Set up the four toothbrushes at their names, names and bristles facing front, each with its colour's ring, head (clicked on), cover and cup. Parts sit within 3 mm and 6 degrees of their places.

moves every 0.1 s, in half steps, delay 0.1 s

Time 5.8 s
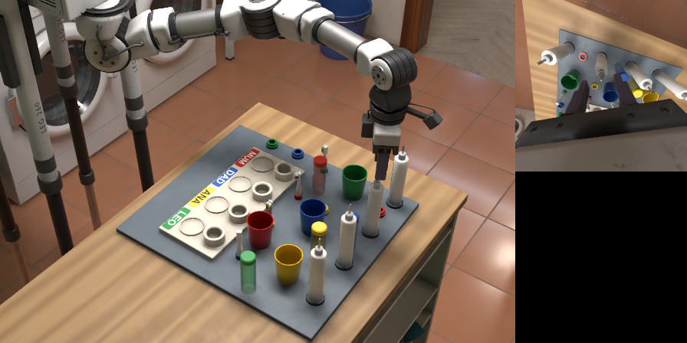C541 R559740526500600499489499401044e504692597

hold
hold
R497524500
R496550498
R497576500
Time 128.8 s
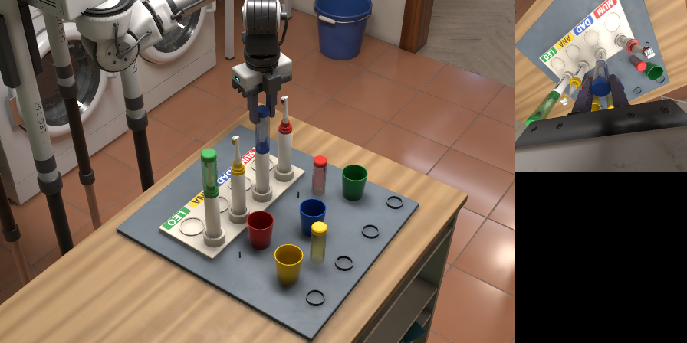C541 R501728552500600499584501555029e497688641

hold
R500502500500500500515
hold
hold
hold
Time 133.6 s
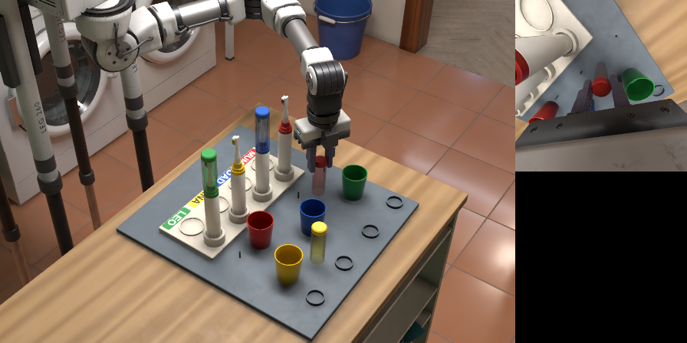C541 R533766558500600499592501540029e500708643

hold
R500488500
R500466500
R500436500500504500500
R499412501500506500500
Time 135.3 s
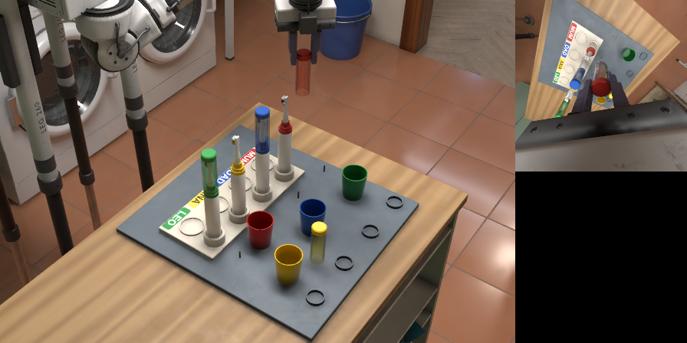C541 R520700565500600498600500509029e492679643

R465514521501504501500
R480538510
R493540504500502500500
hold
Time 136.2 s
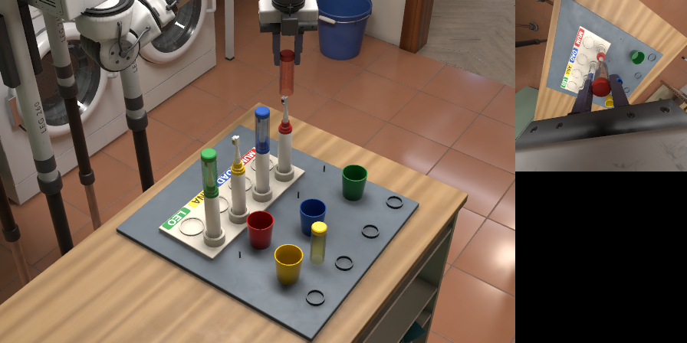C541 R514705569500600499600500506029e489681649

R500572500
R500576500e499524520
R500574500e490506519
R499564501e491504516
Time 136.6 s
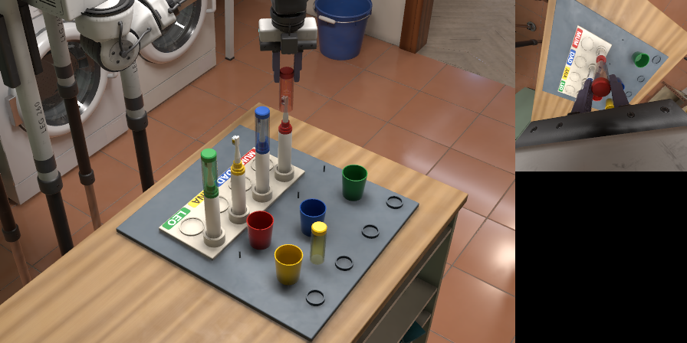C541 R514717569500600499600500506029e490686652

R499548501
R500532500
R501516499
hold
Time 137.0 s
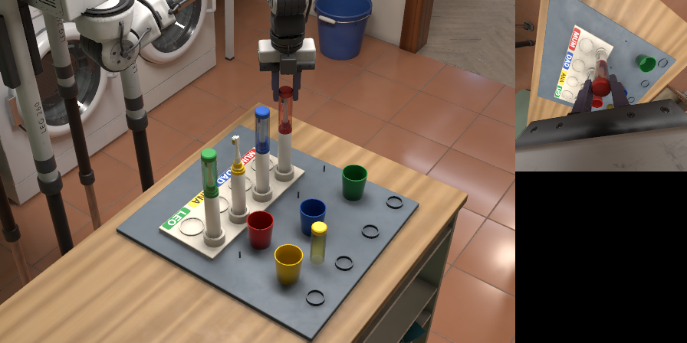C541 R514727569500600499600500506029e489688655

R500502500
hold
hold
R500502500500500500514
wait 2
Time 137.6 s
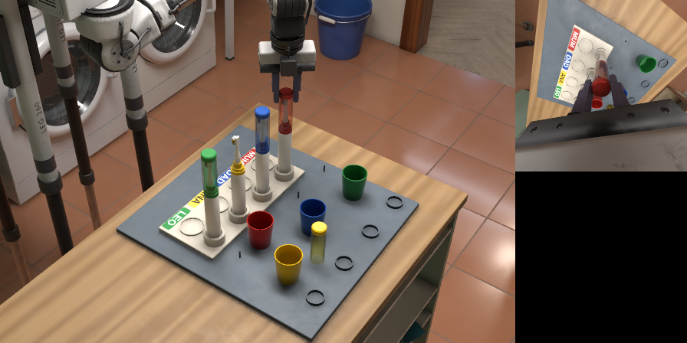C541 R514728569500600499600500506029e489688655

hold
hold
hold
R500488500
R500466500
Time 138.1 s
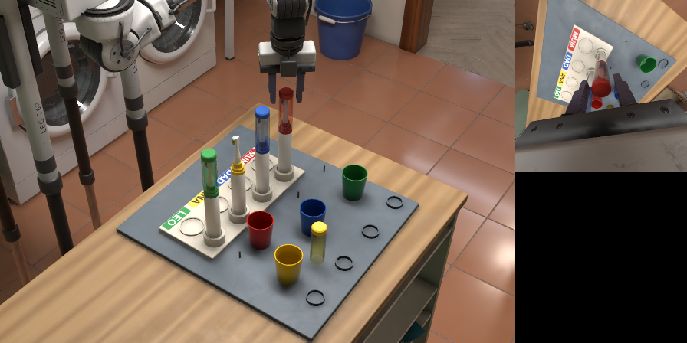C541 R514729569500600499600500506043e489688655

R502448493
R505442479
R511460455500502500500
R518488427500504500500
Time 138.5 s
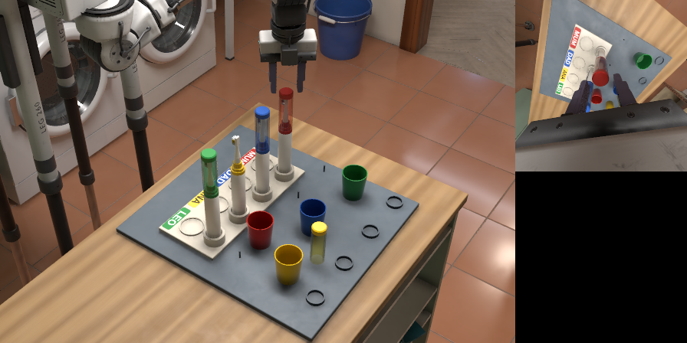C541 R514720567500600499600500506043e489684652

R522520408500508500500
R525540399500508500500
R525554399500508500500
R524560404500508500500
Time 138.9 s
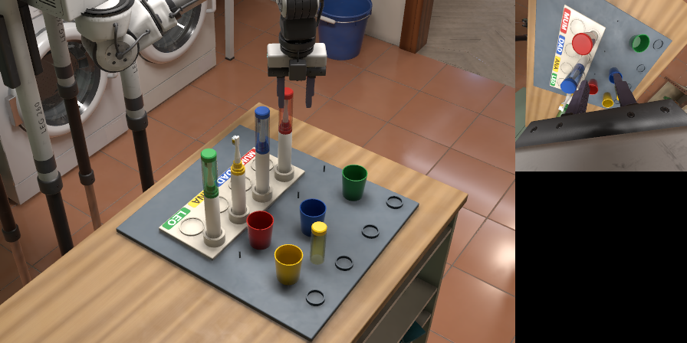C541 R518722551499600499600501501043e496683637

R522566405499510499500
R524568406499510499500
R524570406499510499500
R523570409500508500500
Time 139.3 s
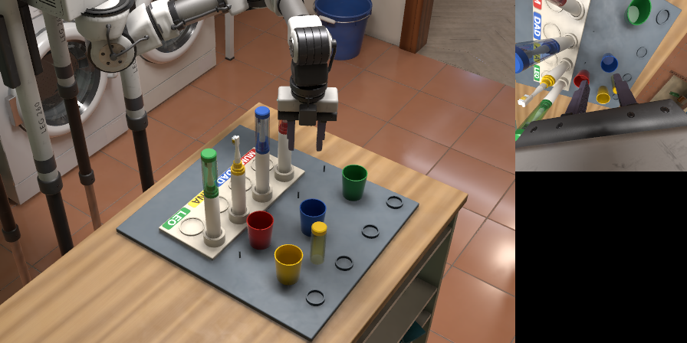C541 R523734531499600499600501495043e503689619

R522574411499508499500
R522576416499506499500
R518572430499506499500
R513562451
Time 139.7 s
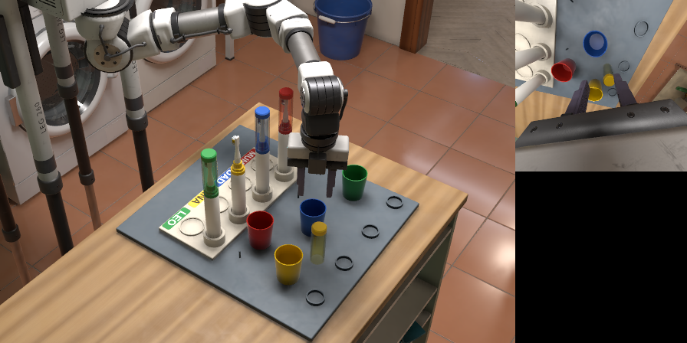C541 R527748513499600499599501490043e506696602

R507544472
hold
R501504499
hold
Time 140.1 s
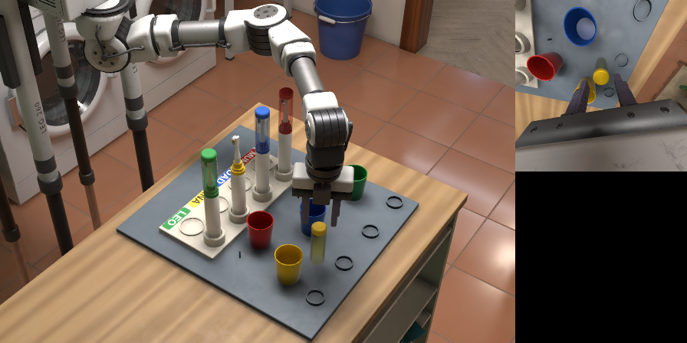C541 R529757507499600499599501488043e506701595

R500500500
R500504500
R500520500
R500538500
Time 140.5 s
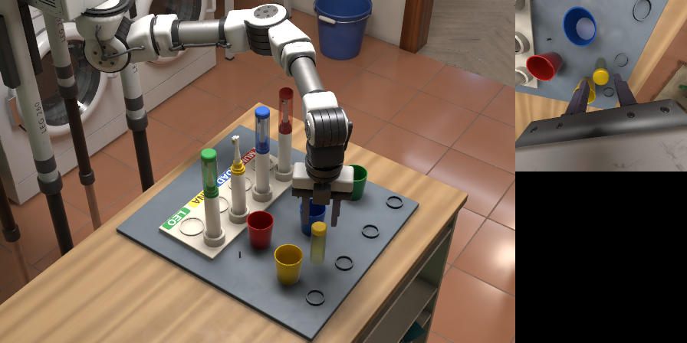C541 R529757507499600499599501488043e506702595

R500546500
R501540501
R501524501
hold
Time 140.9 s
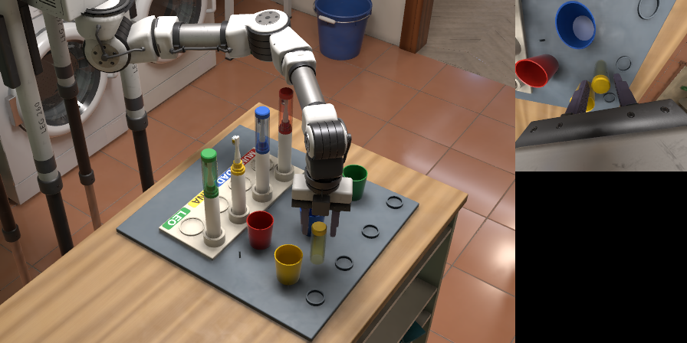C541 R529765507499600499599501488043e506705595

hold
hold
R500500500500500500483
hold
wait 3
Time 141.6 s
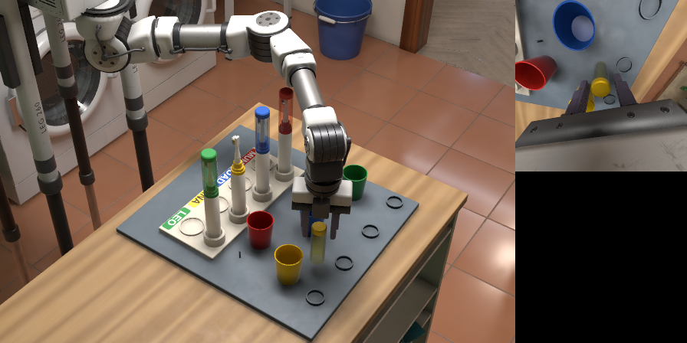C541 R529766507499600499599501489043e507706595

hold
hold
hold
R496486501
R491464505
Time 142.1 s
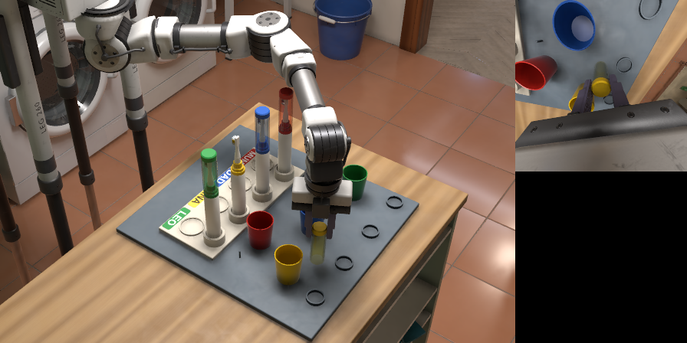C541 R529766507499600499599501489029e507706595

R481438515
R466416525
R454404533
R448400535
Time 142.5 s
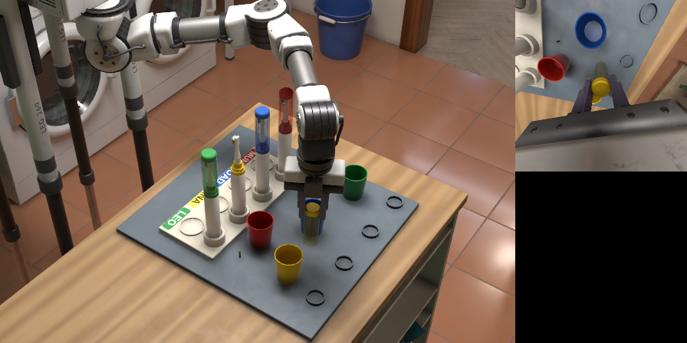C541 R524753510500600498599500488029e506700599

R447400537
R446400538
R446400538
R446400538
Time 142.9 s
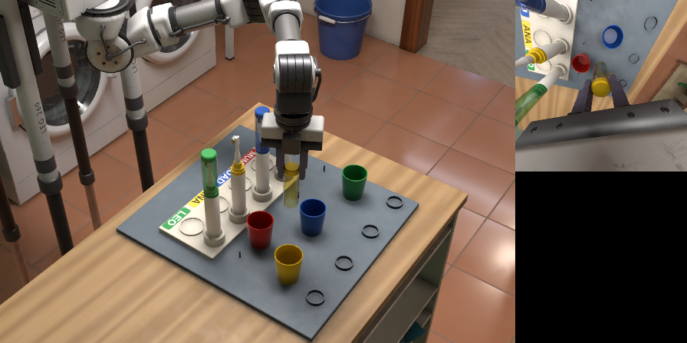C541 R514733518500600498599500488029e504689607

R444400537
R443402541
R441406542
R440410543
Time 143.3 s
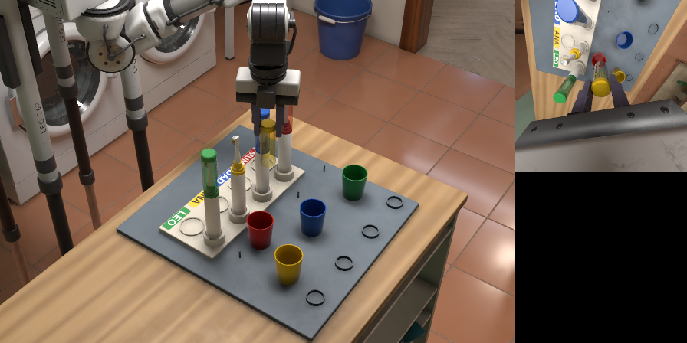C541 R502713526500600498599500488029e499678613

R440428541
R446454538
R459490529
R476522519
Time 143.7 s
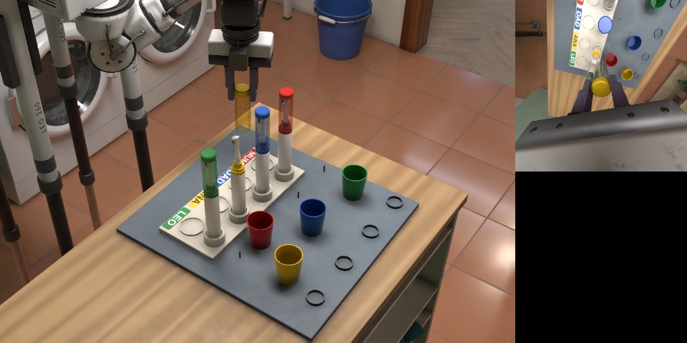C541 R492701533500600499599500488029e495671620

R490534507
R497522503
hold
hold
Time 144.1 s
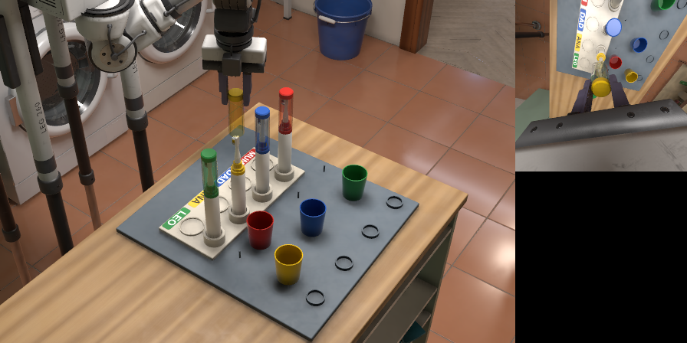C541 R489706535499600499599500488029e495672623

hold
R501524499
R501550499
R501572499
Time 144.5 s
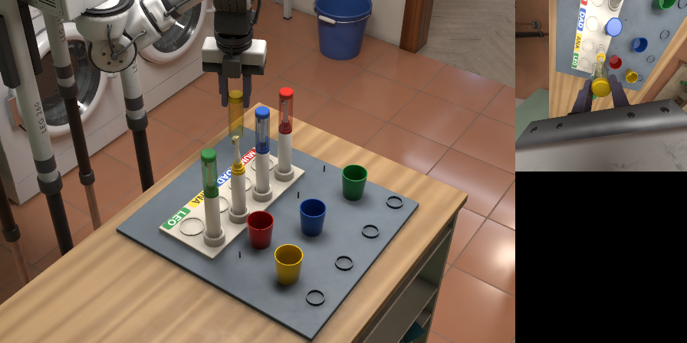C541 R489708535499600499599501488029e495673623

R501578499
R500574500
R499564501
R500548500
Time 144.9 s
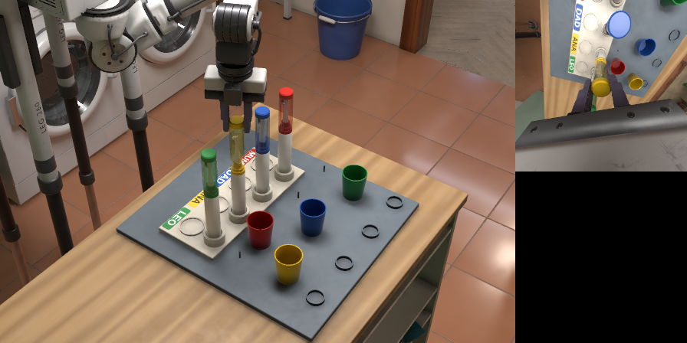C541 R489723535499600499599501488029e498679624

R500532500
R500516500
hold
hold
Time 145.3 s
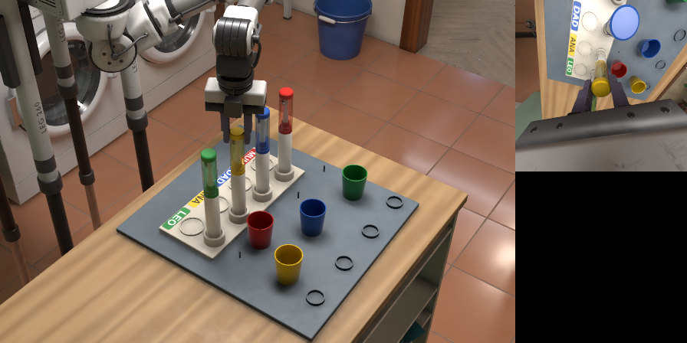C541 R489728535500600499599500488029e499682625

hold
R500502500500500500539
hold
hold
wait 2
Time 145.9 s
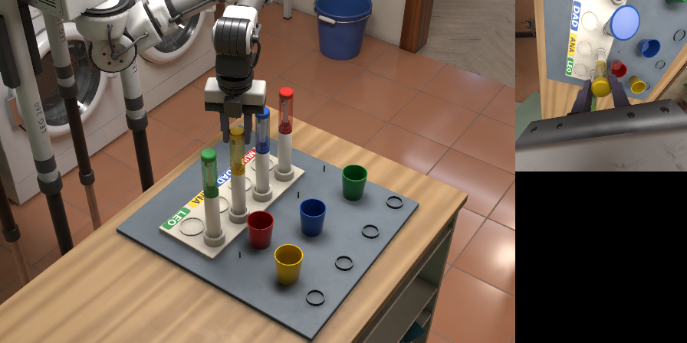C541 R489729535500600499599500488038e499682625

hold
hold
hold
R500488500
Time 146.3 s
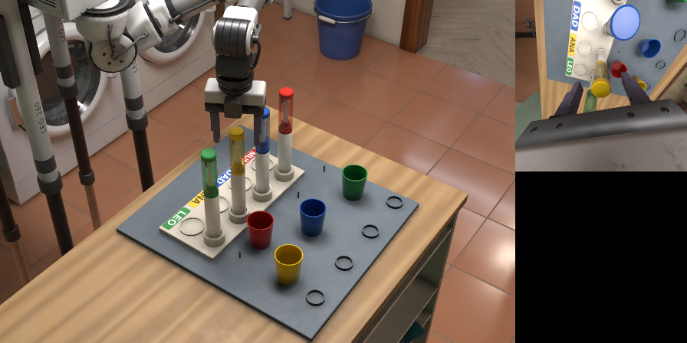C541 R489729535500600499599500488068e499682625

R500466500
R503442497
R506428492503500500500
R515440478
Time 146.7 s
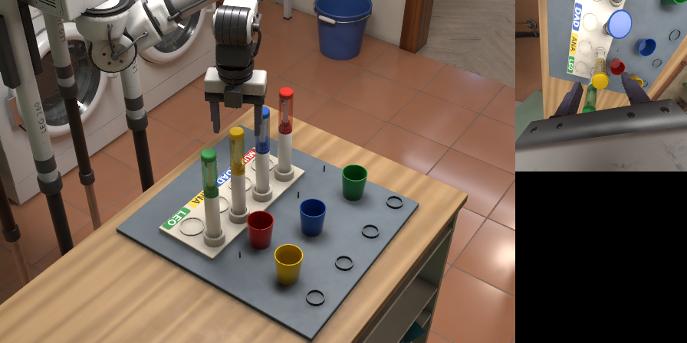C541 R489721535500600499599500488068e498680625

R525470462504500499500
R535514450506500500500
R538556444508500500500
R535588450510500499500
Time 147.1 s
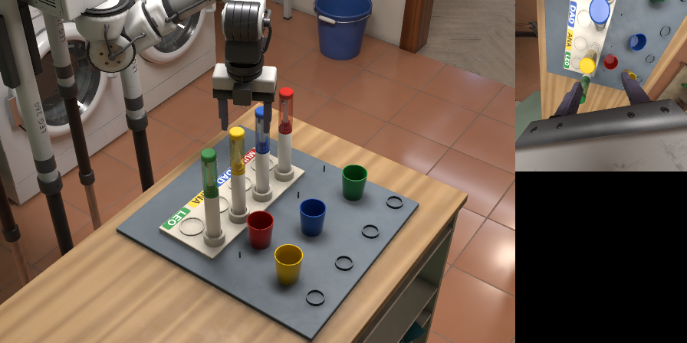C541 R494717527499600502599501488068e498676616

R526604460510500496500
R518612476509500498500
R512616486509500498500
R506618495509500498500
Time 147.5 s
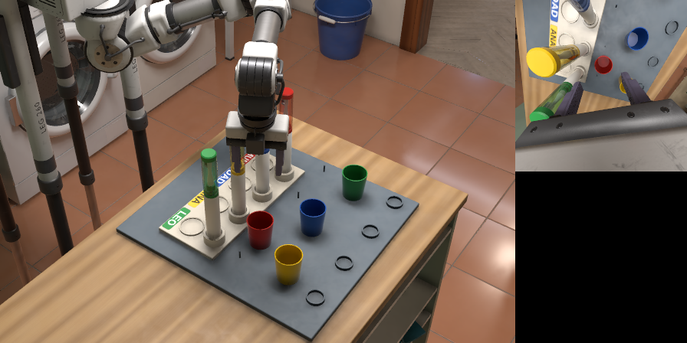C541 R500738520500600509599501489068e502684605

R501614499507500499500
R500600500504500499500
R500580500503500500500
R499552501
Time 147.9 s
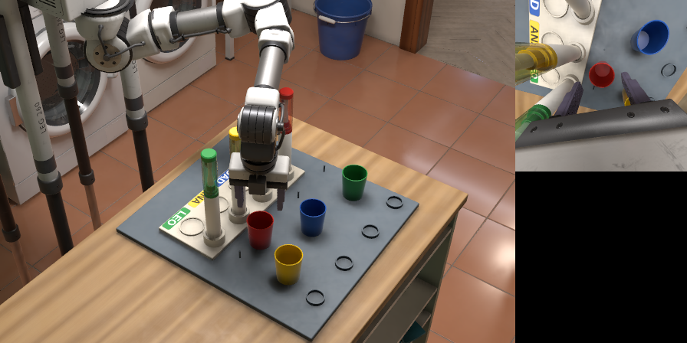C541 R500760519501599514599501489068e505693601

R500524500
R500506500
hold
hold
R500512500
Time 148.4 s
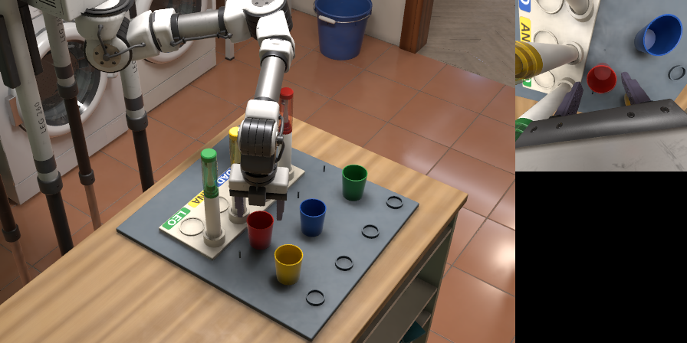C541 R500765519501599515599501489068e506696601

R500526500
R500532500
R500528500
hold
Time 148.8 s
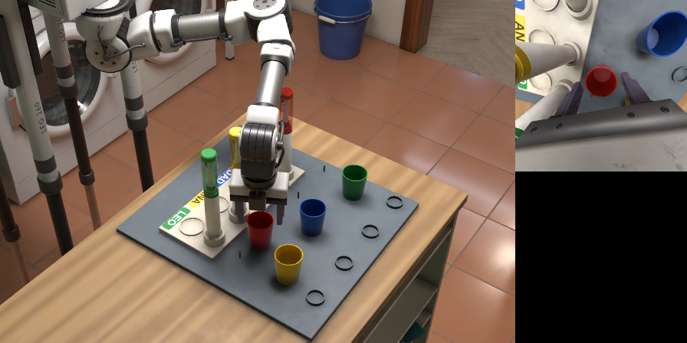C541 R500768519501599515599501489068e506698600

R500506500
R500500500
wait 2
R500500500500500500483
hold
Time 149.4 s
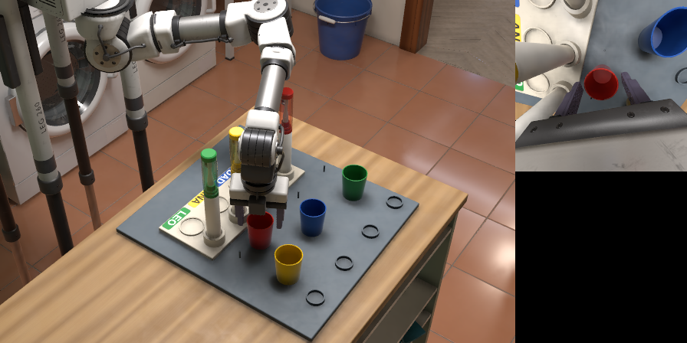C541 R500771519501599515599501489068e506699600

hold
hold
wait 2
R500486500
R500462500
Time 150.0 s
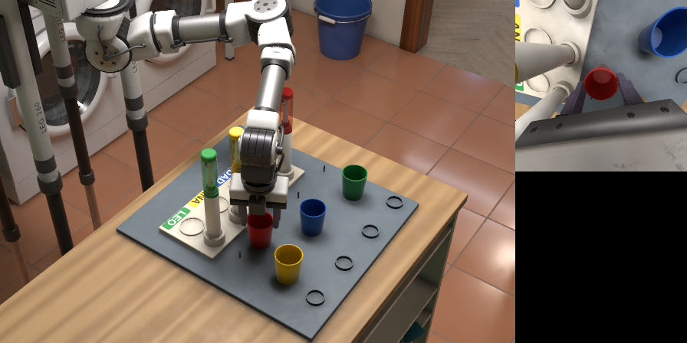C541 R500771519501599515599501489055e506699600

R500430500500504500500
R500404500500506500500
R501388499500510500500
R503382500501516499500
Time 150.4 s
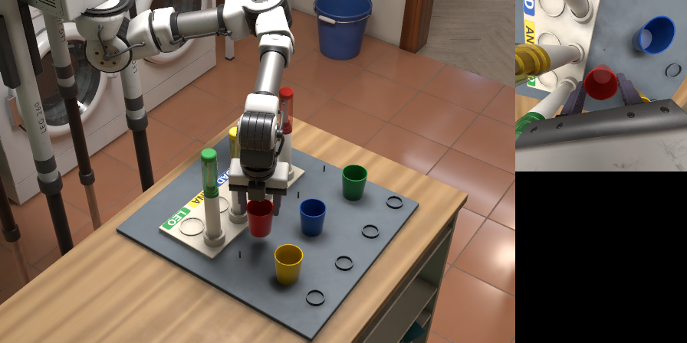C541 R500759519501599514599501486055e505693601

R501380501501522499500
R500380500500528500500
R501382501500530500500
R503382506501532501500
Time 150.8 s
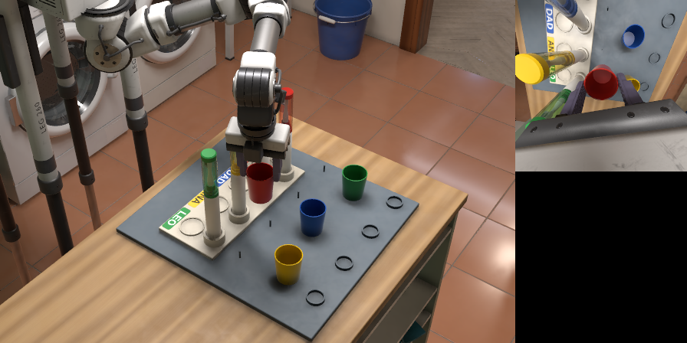C541 R500735520504599514596500472055e501682602

R502386520503534500500
R501390540500534500500
R502404562500534500500
R504420582500532500500
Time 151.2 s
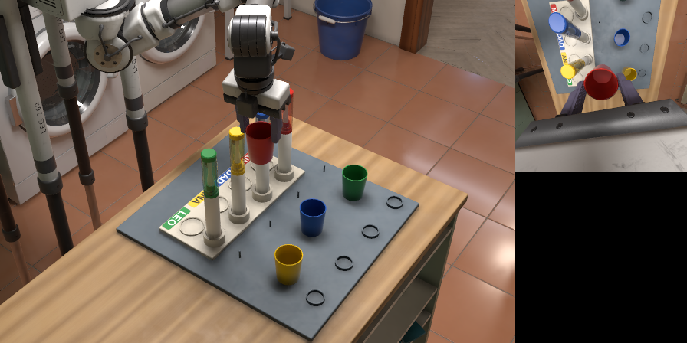C541 R500712523507599513587500451055e497674604

R505442598503532500500e494498583
R503462608503532500500
R504478615501534501500e490516606
R503486618501534501500e477512615
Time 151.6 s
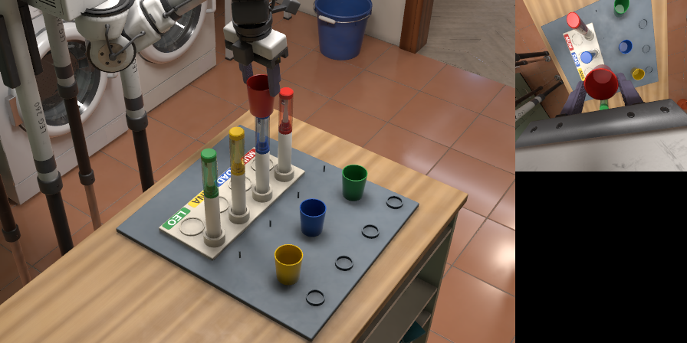C541 R501699542510599511574500432055e496672620

R503500618501534501500e471518617
R504518615500532500500e461520618
R503546602500532500500e447516620
R501576582501534501500e449524605
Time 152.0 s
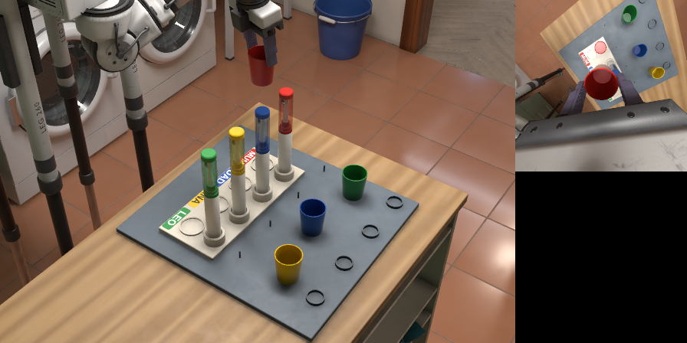C541 R502697562513599508558500418055e490676644

R500600557501534501500e469544579
R501612531501534501500e478544560
R502616514500534500500e489546542
R500618506500532500500e501558531
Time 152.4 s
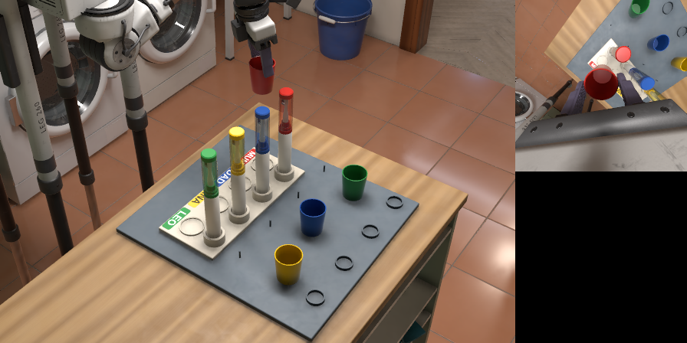C541 R502716578514599505535500406055e482683661

R499618499499530501500e510570523
R500620497499526501500
R499618499500522500500
R499614499500516500500
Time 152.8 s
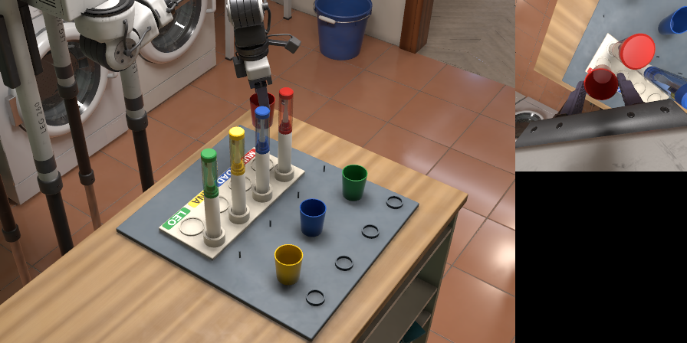C541 R502740578515599502514500401055e483695666

R499602499500510500500
R500582500
R499552501499502499500
R499522501
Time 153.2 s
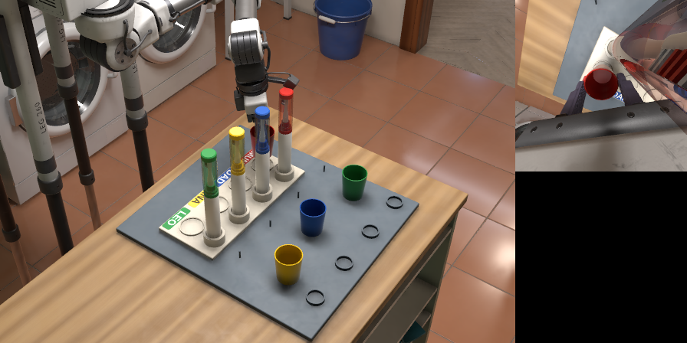C541 R502761578515599501506500400055e484706668

hold
hold
R501510499
R503520500
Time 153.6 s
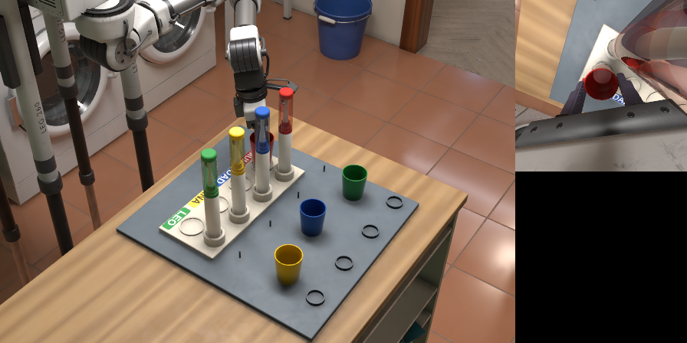C541 R502764578515599500506499400055e484707668

R501522501
R501516501
R500510500
hold
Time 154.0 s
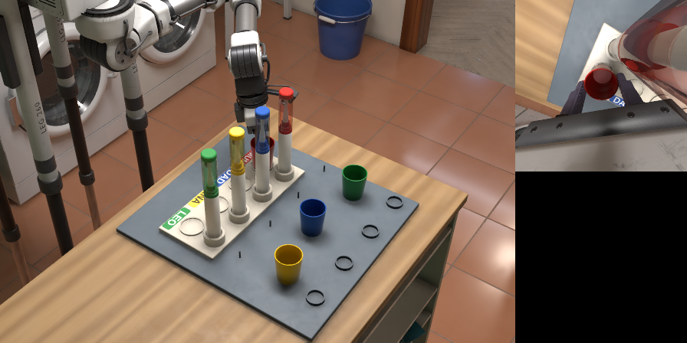C541 R502768578515599500506499400055e484709668

hold
R500502500500500500514
hold
hold
hold
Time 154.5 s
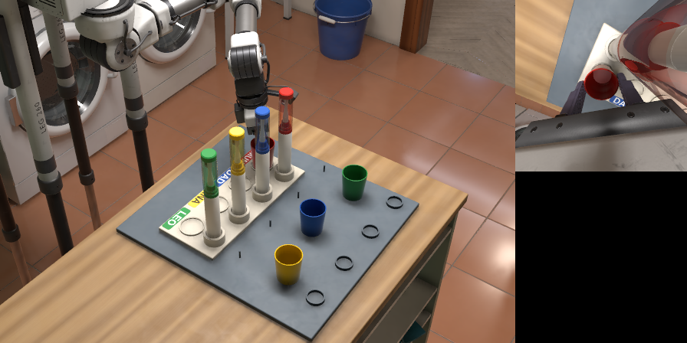C541 R502768578515599500506499400063e484709668

hold
hold
R500496500
R500476500
R500450500
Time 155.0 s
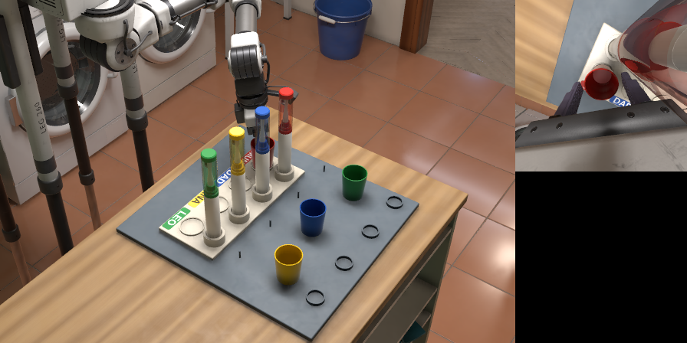C541 R502768578515599500506499400069e484709668

R500420500500502500500
R500400500500504500500
R500388500500506500500
R501386499500506500500e495454494
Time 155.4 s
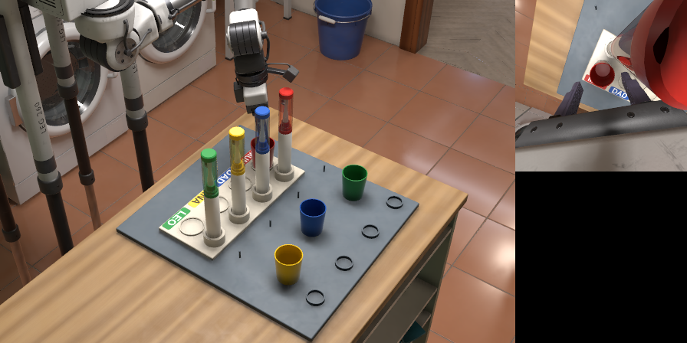C541 R502751578516599500504499400069e483702668

R501384499501508501500e498456489
R506384497501510501500
R515388492500512500500
R529398487500512500500
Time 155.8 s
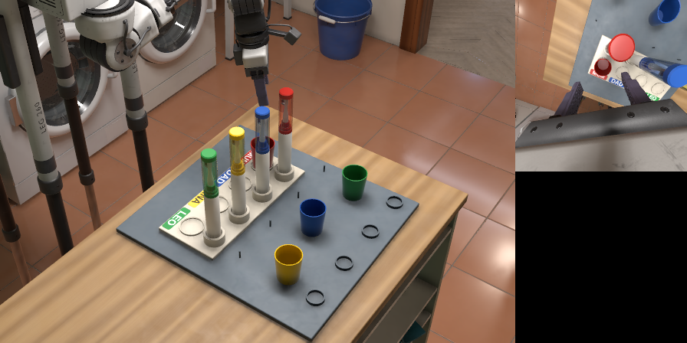C541 R503728578515599499498499400069e482692666

R552428477500510500500
R571464468500510500500
R586506461500510500500
R593534460500510500500
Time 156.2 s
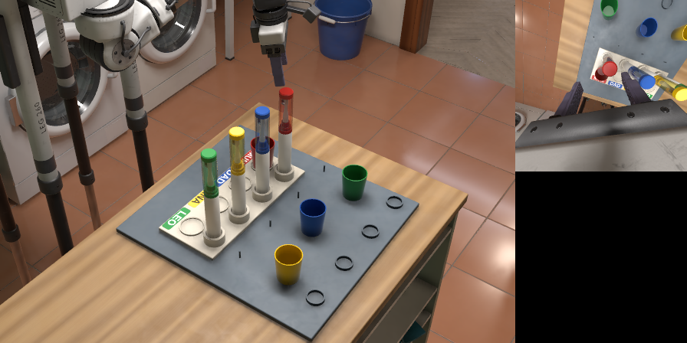C541 R514715573515599498490499400069e486687659

R594554458500510500500
R593560460500510497500
R592562458500512497500
R590564460499512499500
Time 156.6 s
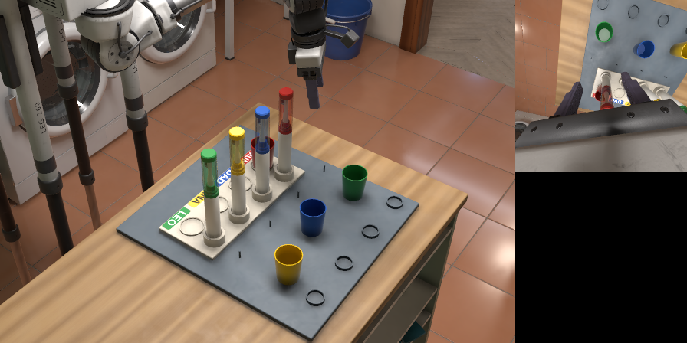C541 R532725565515599497483499401069e494692650

R587562462500510500500
R581564465500510497500
R562578471500510497500
R544596480499510499500
